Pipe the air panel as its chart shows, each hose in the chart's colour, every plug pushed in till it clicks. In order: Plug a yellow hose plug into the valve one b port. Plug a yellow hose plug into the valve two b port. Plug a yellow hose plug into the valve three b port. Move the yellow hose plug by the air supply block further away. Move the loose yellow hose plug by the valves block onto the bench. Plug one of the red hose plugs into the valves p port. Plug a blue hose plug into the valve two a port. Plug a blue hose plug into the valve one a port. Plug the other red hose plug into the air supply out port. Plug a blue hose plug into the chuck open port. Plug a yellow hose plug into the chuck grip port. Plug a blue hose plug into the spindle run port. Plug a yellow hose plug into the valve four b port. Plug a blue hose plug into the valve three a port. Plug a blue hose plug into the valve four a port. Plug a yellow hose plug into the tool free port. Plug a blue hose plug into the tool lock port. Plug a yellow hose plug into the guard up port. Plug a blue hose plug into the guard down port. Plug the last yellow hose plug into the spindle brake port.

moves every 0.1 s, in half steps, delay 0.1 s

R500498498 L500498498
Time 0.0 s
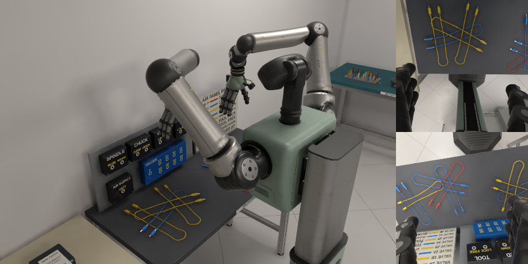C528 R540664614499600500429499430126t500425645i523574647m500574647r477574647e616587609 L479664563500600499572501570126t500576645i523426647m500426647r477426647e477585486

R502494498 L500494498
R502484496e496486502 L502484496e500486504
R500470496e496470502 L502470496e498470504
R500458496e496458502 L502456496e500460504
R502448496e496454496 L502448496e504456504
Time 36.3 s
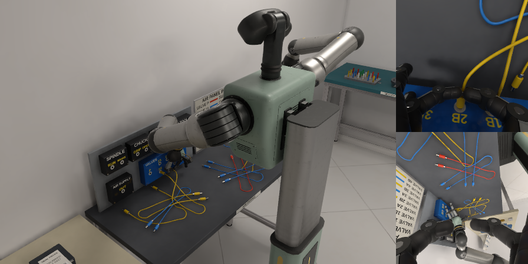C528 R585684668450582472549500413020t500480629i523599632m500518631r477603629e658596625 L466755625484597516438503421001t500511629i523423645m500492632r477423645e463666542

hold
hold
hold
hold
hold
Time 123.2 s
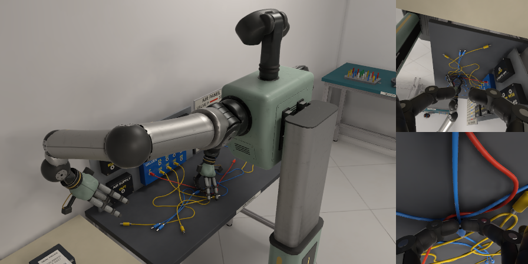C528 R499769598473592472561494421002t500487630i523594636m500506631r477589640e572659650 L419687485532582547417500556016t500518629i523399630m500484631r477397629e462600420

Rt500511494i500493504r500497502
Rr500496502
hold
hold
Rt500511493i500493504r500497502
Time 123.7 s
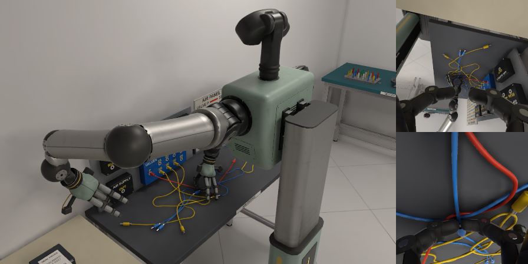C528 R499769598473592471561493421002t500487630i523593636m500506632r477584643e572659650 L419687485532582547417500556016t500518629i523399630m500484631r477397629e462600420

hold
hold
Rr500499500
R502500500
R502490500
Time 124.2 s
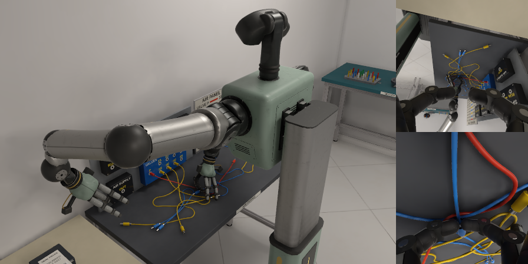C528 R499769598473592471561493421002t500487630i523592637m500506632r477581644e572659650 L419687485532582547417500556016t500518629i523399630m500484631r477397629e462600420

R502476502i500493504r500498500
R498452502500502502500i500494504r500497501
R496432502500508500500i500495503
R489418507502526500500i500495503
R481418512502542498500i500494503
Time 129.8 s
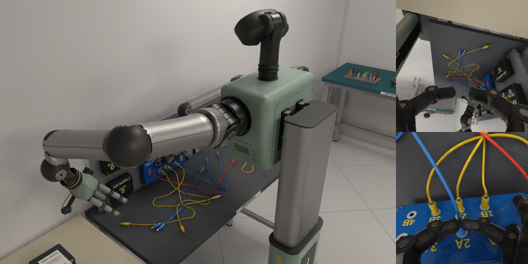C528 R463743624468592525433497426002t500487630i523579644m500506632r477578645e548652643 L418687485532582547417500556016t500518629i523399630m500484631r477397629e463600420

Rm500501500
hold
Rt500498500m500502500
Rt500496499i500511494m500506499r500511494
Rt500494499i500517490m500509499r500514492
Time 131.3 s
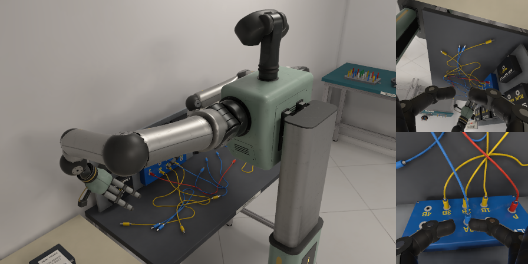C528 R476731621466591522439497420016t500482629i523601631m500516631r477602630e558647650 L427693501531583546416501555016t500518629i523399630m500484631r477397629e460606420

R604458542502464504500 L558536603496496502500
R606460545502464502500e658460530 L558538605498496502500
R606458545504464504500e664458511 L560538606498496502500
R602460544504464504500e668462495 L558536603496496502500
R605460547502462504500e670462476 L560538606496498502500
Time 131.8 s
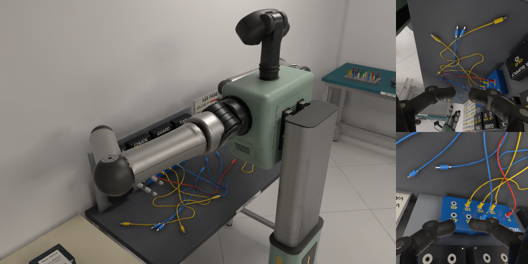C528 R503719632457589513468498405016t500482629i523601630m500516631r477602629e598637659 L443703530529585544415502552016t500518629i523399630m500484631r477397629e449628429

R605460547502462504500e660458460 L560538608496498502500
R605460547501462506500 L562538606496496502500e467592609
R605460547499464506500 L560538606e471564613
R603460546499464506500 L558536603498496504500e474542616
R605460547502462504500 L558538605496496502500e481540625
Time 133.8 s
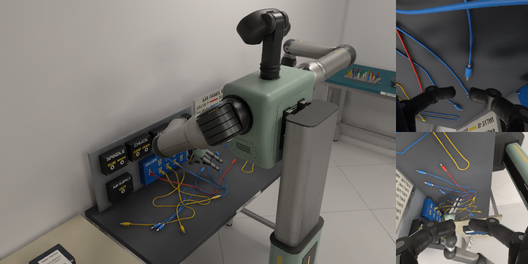C528 R586687669455582463564500423016t500482629i523601630m500516631r477602629e658616632 L502755637522592532410506543016t500518629i523399630m500484631r477397629e469672542

L494528497
L498510496
hold
hold
hold
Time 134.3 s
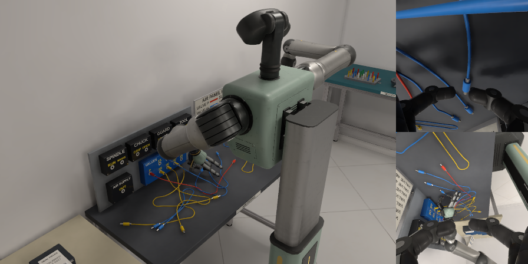C528 R586687668456582463564500423016t500482629i523601630m500516631r477602629e657616632 L502762637522592533410506543016t500518629i523399630m500484631r477397629e472674542

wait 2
R498498496 L496498496
R497498494 L497498494
hold
L500498496
hold
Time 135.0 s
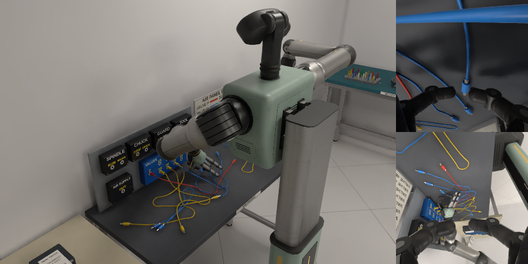C528 R586687668456582463564500423016t500482629i523601630m500516631r477602629e657616632 L501762637522592533410506543016t500518629i523399630m500484631r477397629e471674542

hold
L498516500
L496532504
L498532502
L498522500
L500510498500500500500
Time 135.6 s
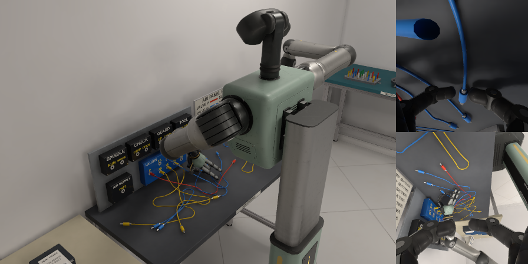C528 R586687668456582463564500423016t500482629i523601630m500516631r477602629e657616632 L501768638522592533410506543016t500518629i523399630m500484631r477397629e474675544

hold
Li500498498
R500498498
Lt500499501i500499499m500502500
Lt500496501m500505500
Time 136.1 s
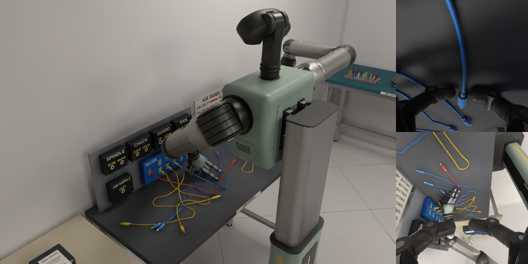C528 R586687668456582463564500423016t500482629i523601630m500516631r477602629e657616632 L501769638522592533410506543015t500517628i523398630m500484631r477397629e476675544

hold
Lt500496501m500505500
Lt500497501m500505500
Lt500497501m500505500
Lt500502501m500501500
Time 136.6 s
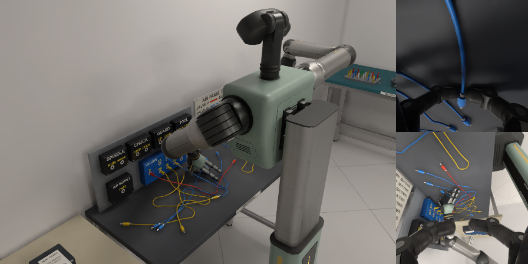C528 R586687668456582463564500423016t500482629i523601630m500516631r477602629e657616632 L501769638522592533410506543004t500513628i523398630m500491631r477397629e475675544

Lt500499499i500501500m500505497r500502502
L499502494i500502502r500505504
L494500483t500497499i500503502m500505497r500506505
L487498470i500503502r500506505
L476494449m500504498
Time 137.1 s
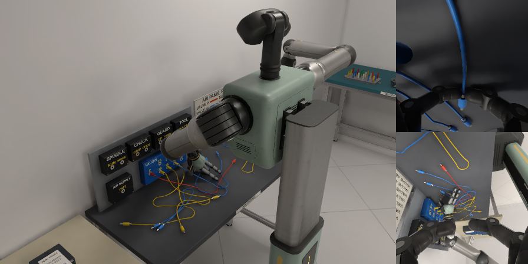C528 R586687668456582463564500423016t500482629i523601630m500516631r477602629e657616632 L500769636522592533410507543002t500512628i523399631m500493630r477402633e474675543

L469484434t500496498i500506505m500506497r500504503
L474446445m500507496r500504502
L488404468t500495498i500506504m500508496r500504502
L494384485500498500500t500495497i500505504m500509495r500504503
L493384491498490500500t500494497i500505504r500504503
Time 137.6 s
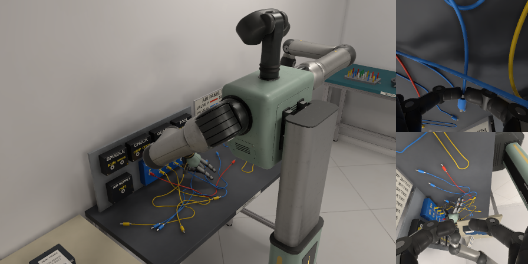C528 R585687668456582463564500423016t500482629i523601630m500516631r477602629e657616632 L495755625522592533410506543002t500512629i523407637m500493630r477409637e460675530

L484404484498472502500i500505503m500510494r500504503
L473426473496452502500t500493496i500502501m500511493r500504502
L466460462496442502500i500501500m500512493r500504502
L462480461496438502500t500492495i500503502m500513492r500504502e490502483
L464492462494436501500i500505503r500504502e483484494
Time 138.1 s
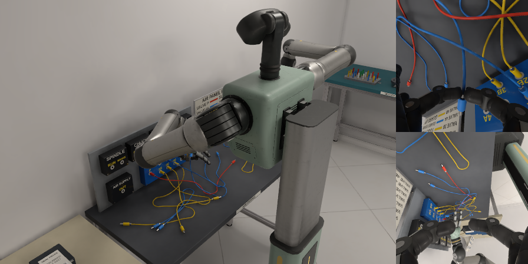C528 R586687668456582463564500423016t500482629i523601630m500516631r477602629e657616632 L488736618507593536400505506001t500512629i523411640m500493631r477415641e453672525

L464494464494438499500t500491495i500505503m500514491r500504502e475462507
L462498463494436499500i500504502m500515490r500504502e472450513
L462502463494438499500e478448518
L455506469494438497500t500490494i500503502r500503502e481446522
L448514478496440498500i500504502e487448525
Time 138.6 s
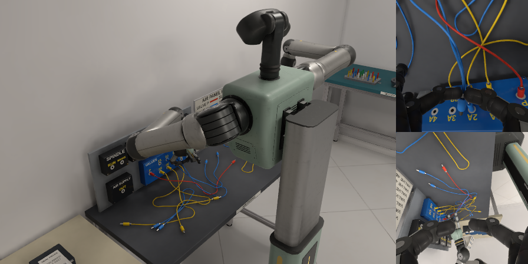C528 R586687668456582463564500423016t500482629i523601630m500516631r477602629e657616632 L477736609488595529414504450001t500512629i523417643m500493631r477420644e447662525

L442526495496452498500e495456528
L442532513498470498500i500501500r500502500e503474525
L456528519498486500500i500501500r500501500
L474518517
L489508507t500492495i500502501m500514491
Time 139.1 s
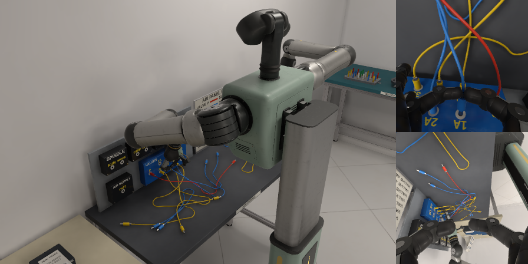C528 R586687668456582463564500423016t500482629i523601630m500516631r477602629e657616632 L463743611481596521434503425001t500511629i523421645m500493631r477423645e446654530

L498500498502500500500t500494497m500509495r500501500
L500498496t500495498m500508496
hold
Lr500499500
L496502502496500496500t500495497
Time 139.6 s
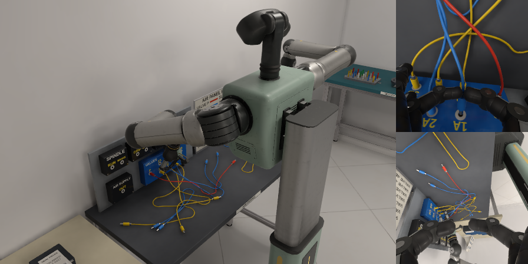C528 R586687668456582463564500423016t500482629i523601630m500516631r477602629e657616632 L462744611481596522434504425001t500511629i523423645m500493631r477423645e446654531

L492502503493500493500
L494500503495500495500
L496498504
L496498502
L494496501
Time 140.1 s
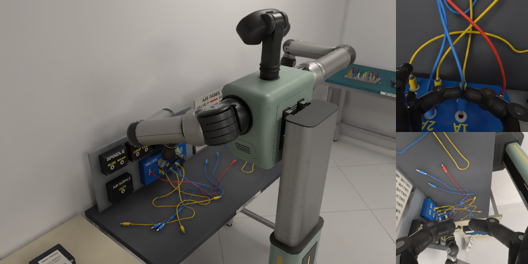C528 R586687668456582463564500423016t500482629i523601630m500516631r477602629e657616632 L461744613484597518434503425001t500511629i523423645m500493631r477422645e447654533

L494498503
L494498503
L494498503
L494496501
L494496501m500509495
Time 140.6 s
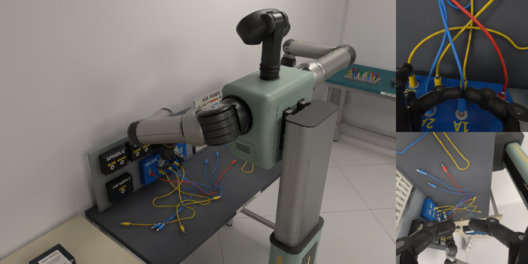C528 R586687668456582463564500423016t500482629i523601630m500516631r477602629e657616632 L459744614484597518434503425001t500511629i523423645m500493631r477422645e448653533

Lt500494496m500511493
Lt500493495m500512492
Lt500492495m500513491
Lt500491494m500515490
Lt500490494m500516489
L492492503
L487488507502500500500
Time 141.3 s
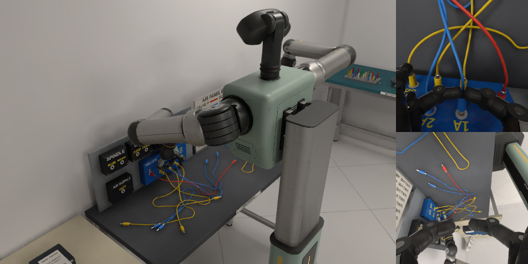C528 R586687668456582463564500423016t500482629i523601630m500516631r477602629e657616632 L459744614484597518434503425001t500511629i523423646m500493631r477422645e448653533

L481488512
L474492513
L472492517
L472490519
L472488519
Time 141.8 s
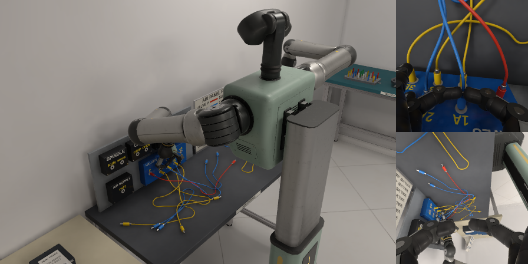C528 R586687668455582463564500423016t500482629i523601630m500516631r477602629e657616632 L457743615485597518433503426001t500511629i523423646m500493631r477422645e448653534

L478490514
L485492510
L492494503
L500498500
L504500496
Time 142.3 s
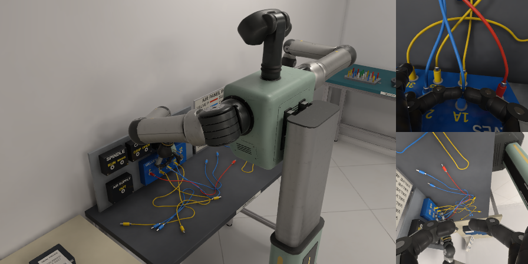C528 R586687668456582463564500423016t500482629i523601630m500516631r477602629e657616632 L457743616485597518433503426001t500511629i523423646m500493631r477422645e448652534

L507500495502498500500
hold
hold
hold
Li500499499
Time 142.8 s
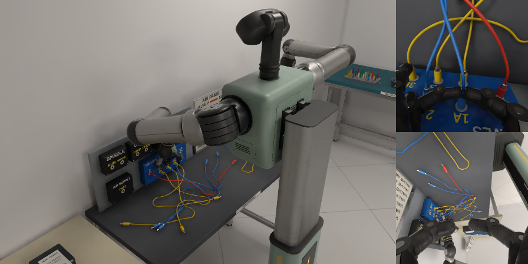C528 R585687668456582463564500423016t500482629i523601630m500516631r477602629e657616632 L457743616484597519434504425001t500511629i523423646m500493631r477422645e447653534

Lt500495496i500492496m500510493r500495498
Lt500502498i500483490m500499497r500484491
Lt500506500i500478486m500492499r500483490
Lt500506500i500484489m500491500r500482487
Lt500506500i500490492m500492501r500488491
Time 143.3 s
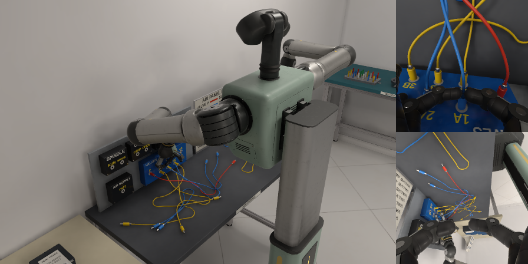C528 R586687668456582463564500423016t500482629i523601630m500516631r477602629e658616632 L457743616484597519434504425005t500513628i523407637m500491629r477410639e447653533

Lt500503500r500492494
Lt500501500m500499500
L500494496
L511480489
L528466483502506500500
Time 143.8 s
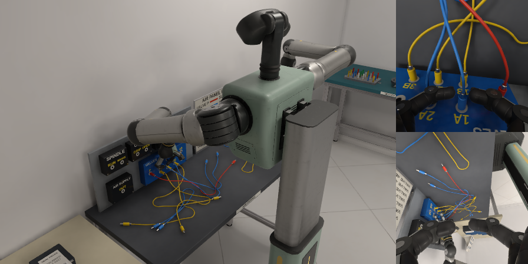C528 R586687668456582463564500423016t500482629i523601630m500516631r477602629e657616632 L458743616484597519434504425017t500518629i523397629m500484630r477398629e447653533

L558458487504524502500
L585458498504544504500
L595478515505560505500e506488517
L591498529508568503500e512496519
L587510534508568501500e516502520
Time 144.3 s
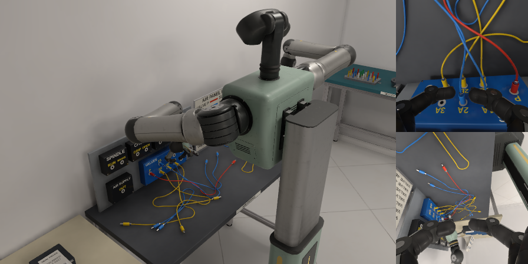C528 R586687668456582463564500423016t500482629i523601630m500516631r477602629e657616632 L475734615488596527414504448017t500518629i523397629m500484630r477398630e446650534

L581514534510566501500
L571512528510558501500
L560508523508548499500
L543504515506534499500
L525502509504522498500
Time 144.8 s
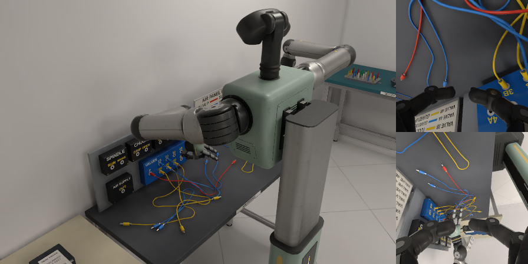C528 R586687668456582463564500423016t500482629i523601630m500516631r477602629e657616632 L496737624505593536400505503017t500518629i523397629m500484630r477398630e450651539

L512500503
hold
L498498496500500500500
L498498496
B500500498
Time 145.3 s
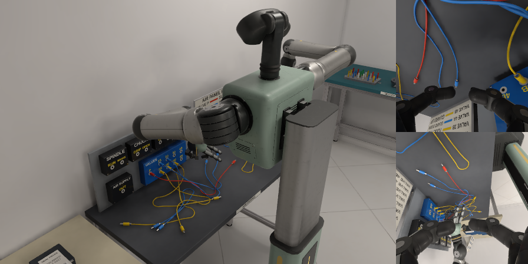C528 R586687668456582463564500423016t500482629i523601630m500516631r477602629e657616632 L499738626509593536401505513017t500518629i523397629m500484630r477398630e451651539

B500500489
B500500472
B500501455
B500501444
B500501438
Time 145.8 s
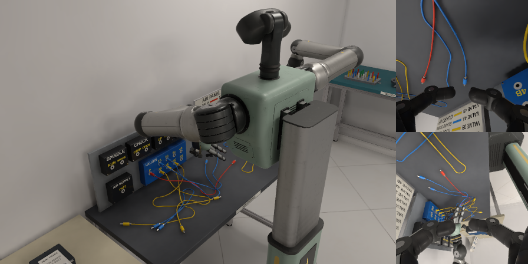C528 R600687665452582468556500417016t500482629i523601630m500516631r477602629e671616620 L510738632513593535403505523017t500518629i523397629m500484630r477398630e455651553

B500501440
B500501448
B501501462
R495498495500500498500 B501500479
R496498498
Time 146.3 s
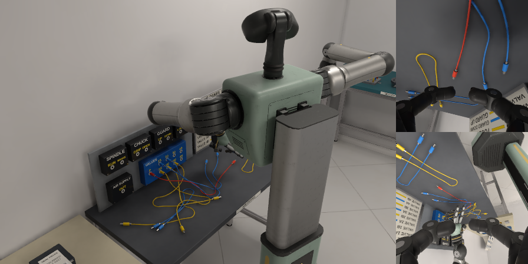C528 R627687656447582477539500408016t500482629i523601630m500516631r477602629e686616601 L532738640519593532409505541017t500518629i523397629m500484630r477398630e461651571

hold
hold
hold
L502500498
L511510511500504500500
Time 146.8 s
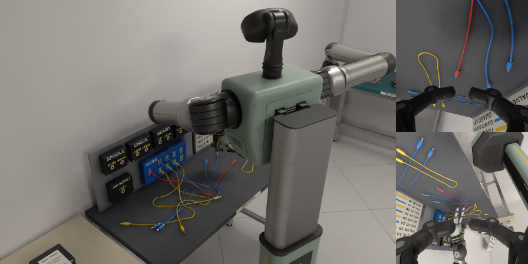C528 R627687656447582477539500408016t500482629i523601630m500516631r477602629e686616601 L532738641519593532409505541017t500518629i523397629m500484630r477398630e462651571

R498498498 L521524527500508498500
L537548547502512498500
L549568560502514498500
L545578549502512498500
L527576531502508498500
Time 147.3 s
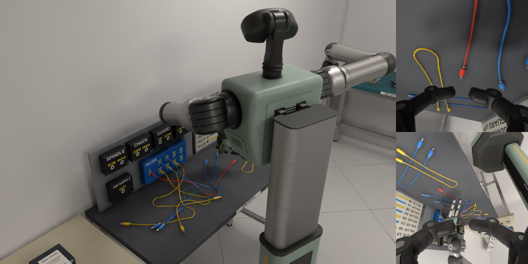C528 R627687656448582477539500408016t500482629i523601630m500516631r477602629e686616601 L540748650523592531413506548017t500518629i523397629m500484630r477398630e475656576

L511560511
L502538500502502500500
L496518496
hold
L500500498
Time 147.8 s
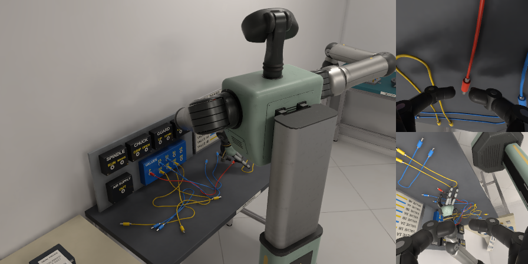C528 R627687656447582477539500408016t500482629i523601630m500516631r477602629e686616601 L544762655525592530415506552017t500518629i523397629m500484630r477398630e486662577

hold
hold
L496514500502504500500
L492532501502510500500
L496532500500508500500
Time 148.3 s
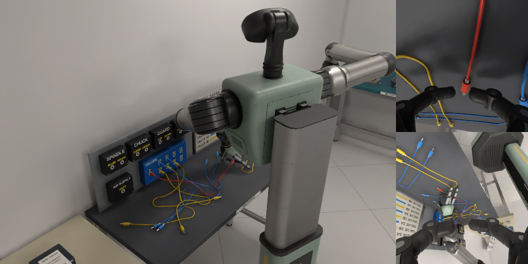C528 R627687656447582477539500408016t500482629i523601630m500516631r477602629e686616601 L544764655525592530415506553017t500518629i523397629m500484630r477398630e487663577

L498520498500504500500
L500510498
L498504496i500501501
Lt500500501i500502502
hold
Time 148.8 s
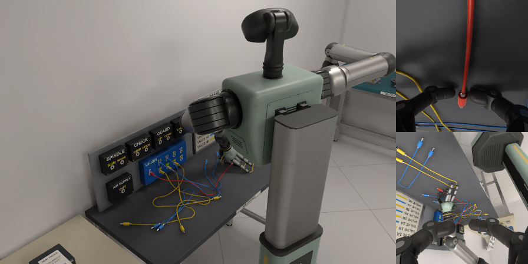C528 R627687656447582477539500408016t500482629i523601630m500516631r477602629e686616601 L543769656527592529418506556016t500518628i523396627m500484630r477398630e491665577

Lt500499501m500502500
Lt500496501m500505500
hold
Lt500496501m500505500
Lt500497501m500505500
Lt500497500m500505500
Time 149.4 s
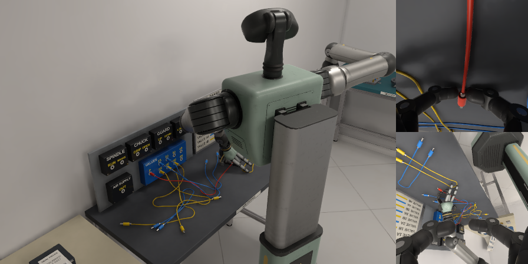C528 R627687656447582477539500408016t500482629i523601630m500516631r477602629e685616601 L543769656527592529417506556007t500514628i523396627m500489631r477398630e491665577

Lt500499500m500502500
Lt500498499i500504503m500506497r500501500
L501500494i500505505r500502502
L500490496t500497499i500506505r500502502
L498474496i500506505m500505497r500501501
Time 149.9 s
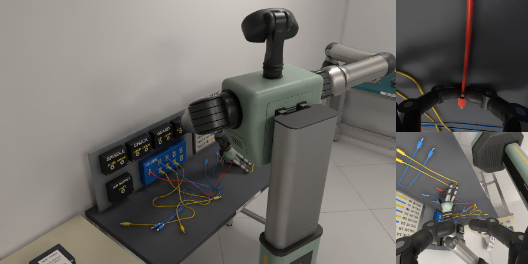C528 R627687656447582477539500408016t500482629i523601630m500516631r477602629e685616601 L543769656527592529417507556003t500512629i523396628m500492631r477401632e491665577

L495450493502498500500i500506505
L485430486500494500500i500505504r500502501
L465420470500488500500i500506504m500506497r500503502e422460495
L447426450500480502500t500496498i500507505r500503503
L433440436498474502500i500507504m500507496r500507505
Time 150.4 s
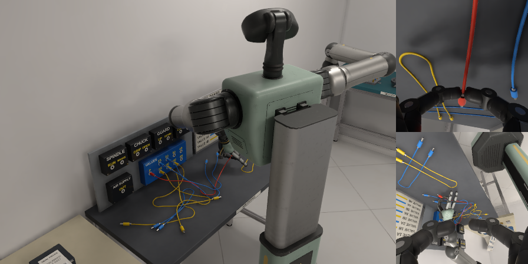C528 R627687656447582477539500408016t500482629i523601630m500516631r477602629e686616601 L539755653525592530415506552002t500512629i523405635m500492630r477404634e477658576

L424454429498472500500t500495497i500506504m500508495
L418464426498470500500i500505503m500509495
L416468424496468502500t500494497r500504502
L420470426496468502500m500510494r500503502e432486446
L418472424498468502500t500493496m500511493r500504502e434482442
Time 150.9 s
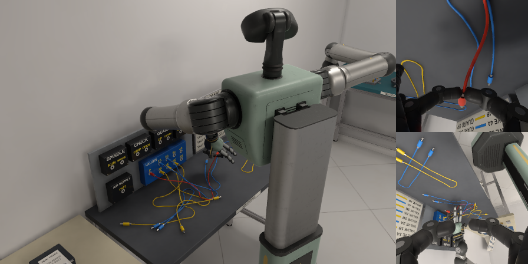C528 R627687656447582477539500408016t500482629i523601630m500516631r477602629e686616601 L519743635515593535404505527002t500512629i523414641m500492631r477411639e452654563

L418474424498468500500t500492496i500502501m500512493r500504502e439482438
R498498496 L418478426496470500500
L414482424496468502500t500492495i500503502m500514492r500503502
L416486424498468502500t500491495i500504502m500515491r500503502
L416492422498468500500t500490494i500504502m500516490r500504502
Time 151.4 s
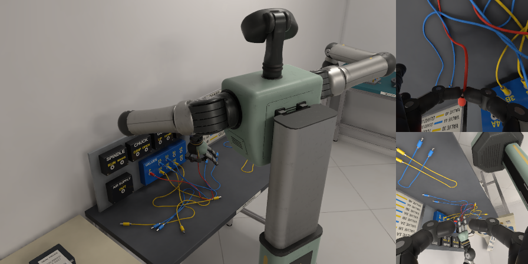C528 R627687656447582477539500408016t500482629i523601630m500516631r477602629e686616601 L496736615503594535400505497002t500512629i523416642m500492631r477416642e435650544

L416496424496468500500t500491494i500504502m500514491e461482423
L415498422496468502500t500492495i500503502m500513492r500503501e465478421
L416498424496468502500t500495497i500503502m500508495r500503501e471482420
L416502424496468500500i500502501e476486413
L414506424498468500500e481484407
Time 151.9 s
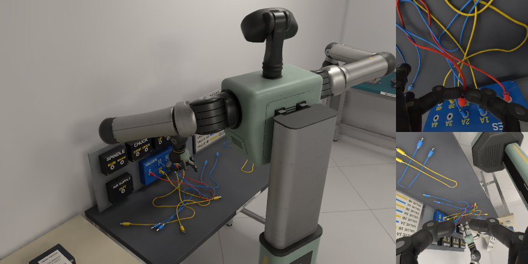C528 R627687656447582477539500408016t500482629i523601630m500516631r477602629e685616601 L472735594493594532406504467002t500512629i523421645m500492631r477421645e425646521

L415510422498468500500e487480408
L416514422498468500500e492478412
L414520424496468500500
L416524430496470500500
L410530439498470500500
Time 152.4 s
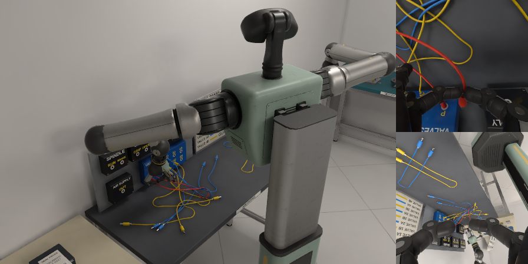C528 R627687656447582477539500408016t500482629i523601630m500516631r477602629e685616601 L449739574484595526420503440002t500512630i523423645m500492631r477422645e421640496

L411538455500474500500
L420542481500482500500
L435540506500490500500t500494497m500509495
L458530517t500495497m500508496
L476520517t500494496m500510494
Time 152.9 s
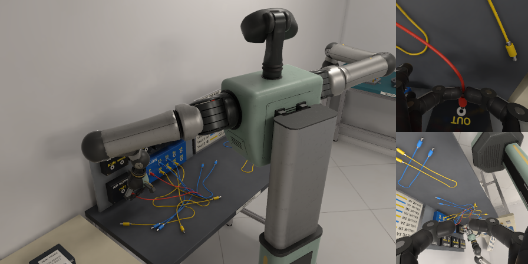C528 R627687656447582477539500408016t500482629i523601630m500516631r477602629e685616602 L426750566480596521434503425002t500512630i523423645m500493631r477422645e422641489

L491508509t500495497m500508496
hold
hold
Lm500508495
hold
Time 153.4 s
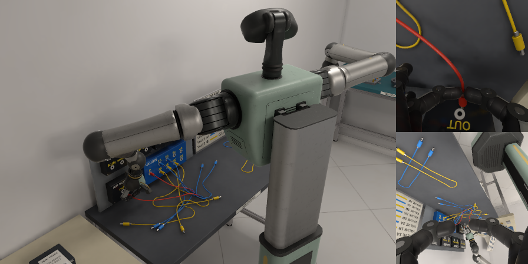C528 R627687656447582477539500408016t500482629i523601630m500516631r477602629e685616601 L424752568480596522434503425002t500512630i523423645m500493631r477422645e422642490

hold
L500500500
L500500500
hold
hold
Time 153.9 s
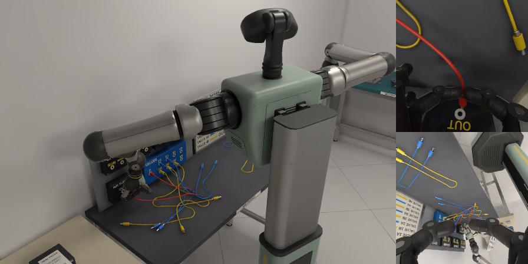C528 R627687656447582477539500408016t500482629i523601630m500516631r477602629e685616601 L424752569480596522434503425002t500512630i523423645m500493631r477422645e422642490

L496498502504506504500
L491498505507512507500
L491498505505510505500
L494498503
L494498503
